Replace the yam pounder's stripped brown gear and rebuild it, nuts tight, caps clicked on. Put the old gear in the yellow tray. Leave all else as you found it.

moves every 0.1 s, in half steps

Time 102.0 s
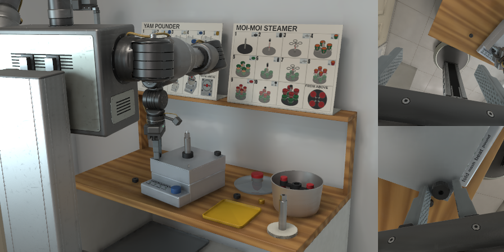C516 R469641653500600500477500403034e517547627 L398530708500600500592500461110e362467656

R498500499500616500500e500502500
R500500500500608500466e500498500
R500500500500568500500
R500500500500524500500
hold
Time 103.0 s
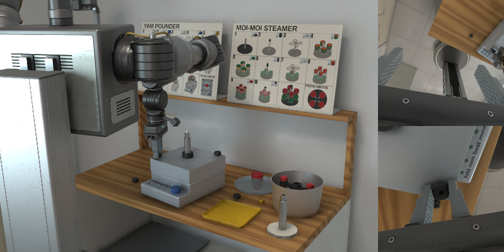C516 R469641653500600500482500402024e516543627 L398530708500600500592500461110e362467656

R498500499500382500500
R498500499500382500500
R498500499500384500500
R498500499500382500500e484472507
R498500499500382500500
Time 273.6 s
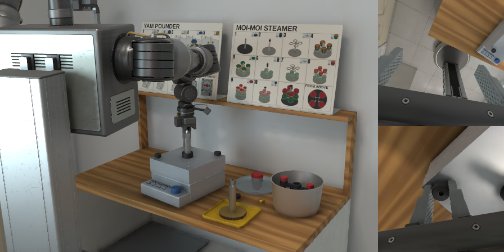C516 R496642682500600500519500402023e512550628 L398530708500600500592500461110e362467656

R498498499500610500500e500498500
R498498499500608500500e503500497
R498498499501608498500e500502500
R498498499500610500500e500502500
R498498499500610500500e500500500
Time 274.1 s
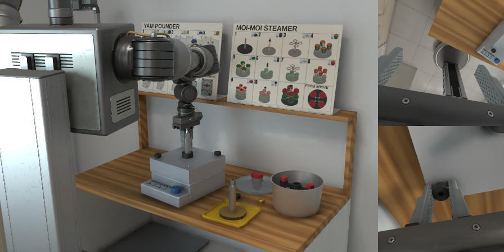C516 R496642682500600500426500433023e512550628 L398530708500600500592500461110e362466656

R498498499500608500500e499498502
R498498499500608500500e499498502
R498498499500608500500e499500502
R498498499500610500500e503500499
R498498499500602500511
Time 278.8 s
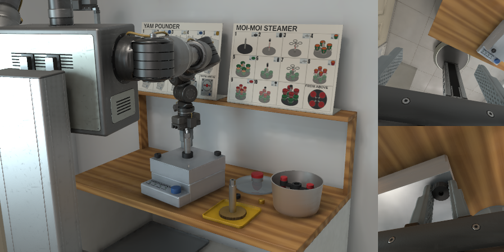C516 R496642682500600500576500565024e511546629 L398530708500600500592500461110e362467656

R499500497500610500500
R499500497500608500500
R499500497500608500500e501512498
R499500497500610500500e500502500
R499500497500608500500e503500499
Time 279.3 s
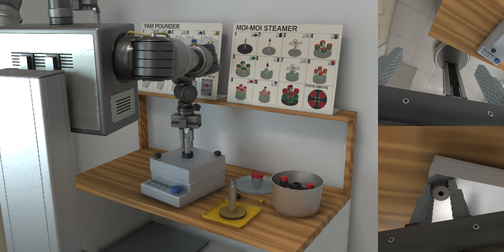C516 R496642682500600500595500469024e511550628 L398530708500600500592500461110e362466656

R499500497500606500500
R499500497500606500500e503502499
R496500499500608500500e498496499
R496500499500608500500e497500501
R496500499500608500500e500502500
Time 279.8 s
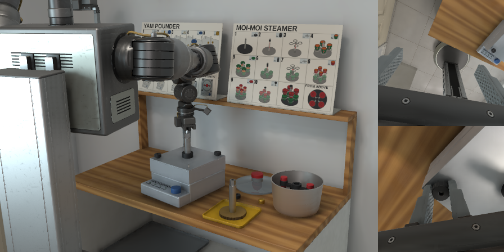C516 R496642682500600500515500401024e512550628 L398530708500600500592500461110e362466656

R498500499500608500500e503498497
R498500499500610500500e500498500
R498500499500608500500e501500498
R498500499500608500500e501502498
R498500499500604500500e500502500
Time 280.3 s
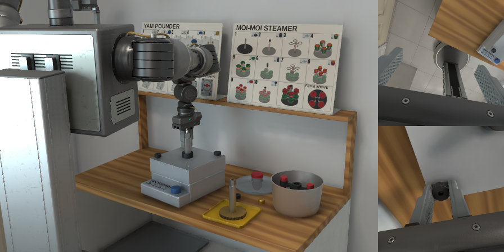C516 R496642682500600500424500435024e512550628 L398530708500600500592500461110e362467656

R498500499500596500500
R498500499500586500500e500500500
R498500499500572500500
R499500497500560500500e503498499
R499500497500546500500
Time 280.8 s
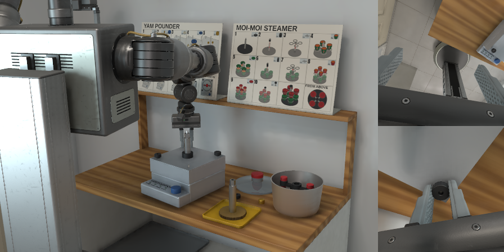C516 R496642682500600500400500504024e512550628 L398530708500600500592500461110e362467656

R498500499500534500500e501496498
R498500499500520500500
hold
hold
R498500499500502500523
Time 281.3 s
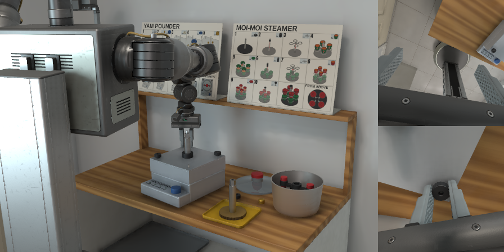C516 R496642682500600500402500519024e512550628 L398530708500600500592500461110e362467656

hold
hold
hold
hold
hold
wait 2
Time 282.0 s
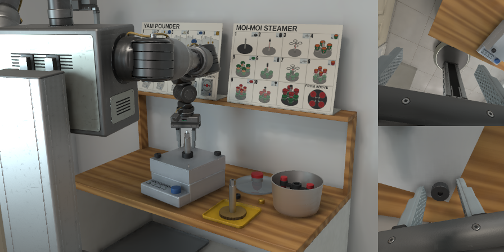C516 R495642682500600500402500519047e512550628 L398530708500600500592500461110e362467656

R500486500
R500470500500498500504e506474502
R503450499500488500500e513448501
R509440495500472500500e520438499
R529448481500448500500e540444486
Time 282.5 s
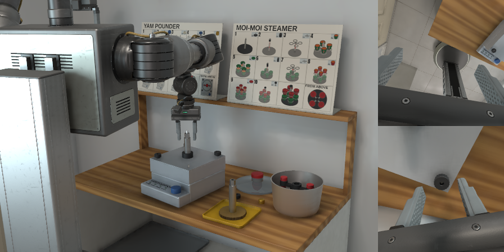C516 R496635682500600500401500512051e515541628 L398530708500600500592500461110e362467656

R554464468500430500500e560452474
R585484450499418502500e580464456
R602502439499410502500e591478446
R607508431500406500500
R604508423500404500500
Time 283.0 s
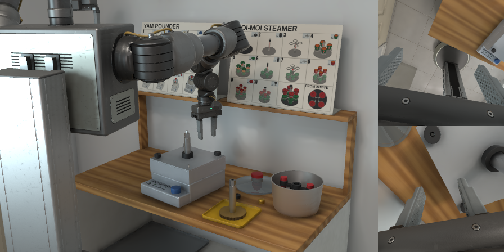C516 R515629670500600500417500444051e536532616 L398530708500600500592500461110e362466656

R584508409498404499500
R560514397498404499500
R545536397500402500500e566512425
R535564406500400500500e557544432
R528590423500402500500e542574443
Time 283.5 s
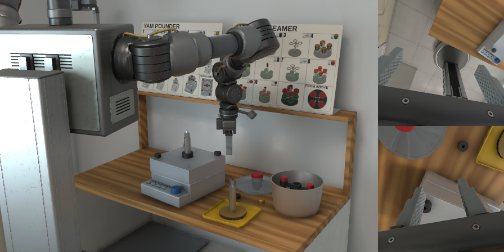C516 R535638642500600500504500400051e555533596 L398530708500600500592500461110e362467656

R524604441500406500500e525582458
R520600450500416500500e516578465 Le498496499
R516584461500428500500e508562475
R510562470500450500500e503540486
R504534484503470499500e501522492
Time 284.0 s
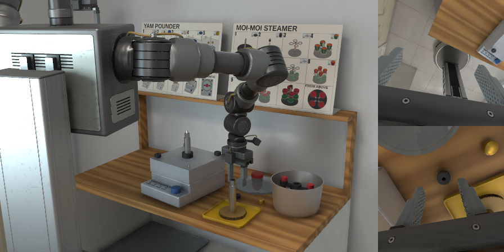C516 R540660630500600499566500425051e559550588 L398530708500600500592500461110e362466656

R501516492500486500500e501516492
R501504498500496500500e501504496
hold
hold
hold
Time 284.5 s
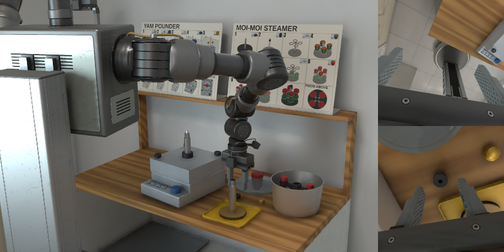C516 R541664628500600500573500432051e559552587 L398530708500600500592500461110e362467656

hold
hold
R497500501
hold
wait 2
R500508500
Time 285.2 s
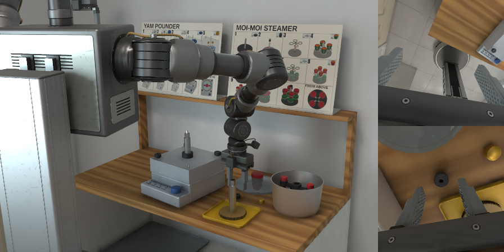C516 R540664629500600500573500432051e559552588 L398530708500600500592500461110e362467656

R502518501
R502534501
R500542500
R500536500
R500524500500500500460
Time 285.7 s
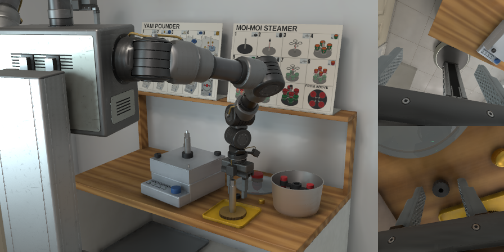C516 R541672629500600500573500432051e557558589 L398530708500600500592500461110e362467656

R500512500500500500460
R500502500501500498460
R498498499500500500467
hold
hold
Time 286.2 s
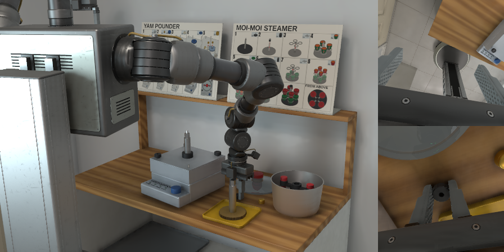C516 R540674629500600500573500432024e556559589 L398530708500600500592500461110e362467656

hold
hold
R500492500500490500500
R498482499500476500500
R494468500500456500500e509478493
R490454498500436500500e512468492
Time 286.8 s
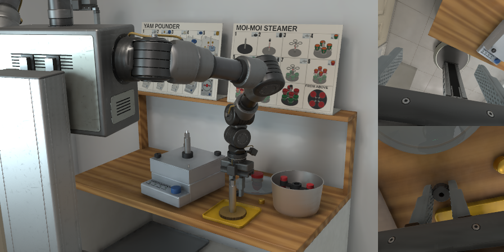C516 R540670629500600500584500446024e557556589 L398530708500600500592500461110e362467656

R483442500500418500500e510458496
R475438499500406500500e511460494
R464440499500402500500
R456442497500402500500
R451446498498402499500
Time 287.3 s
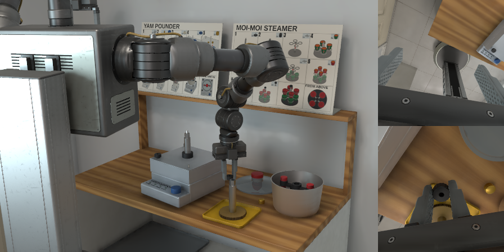C516 R532654628500600501596500530024e559545589 L398530708500600500592500461110e362467656

R448450496497402501500e491474518
R446450496499402502500
R443450497500400500500
R441454496500400500500
R439458497498400499500
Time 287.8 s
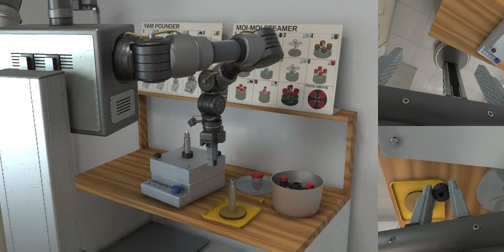C516 R517640627500600501532499595024e556536595 L398530708500600500592500461110e362466656

R437464496498402499500
R435468496499404502500
R441474496499414502500e466472538
R449480497500426500500
R464486499500448500500
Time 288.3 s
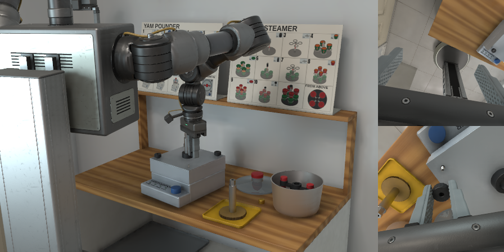C516 R502632626500600500456500590024e547528605 L398530708500600500592500461110e362466656

R477492497500470500500
R490496498499486502500
R498498499
R502500501500500500500
R500500500
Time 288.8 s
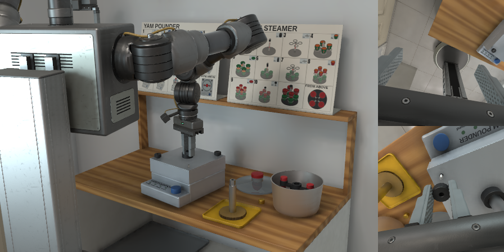C516 R498631626500600500438500579024e545528607 L398530708500600500592500461110e362466656

hold
hold
R498508499
R498518499
R496530499
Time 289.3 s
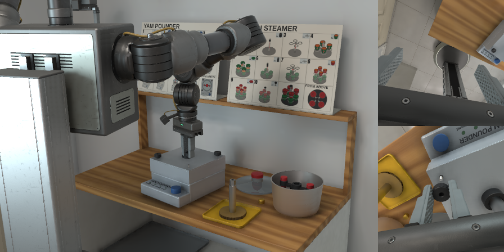C516 R498633626500600500438500579024e545529608 L398530708500600500592500461110e362466656

R496536499
R498532499
R498522499
R498516499
R499512497
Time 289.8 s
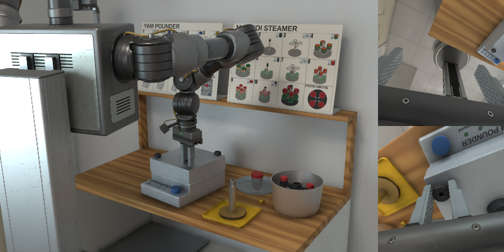C516 R497640626500600500438500579024e544536609 L398530708500600500592500461110e362466656

R500508500
hold
hold
hold
R498500499500546500500
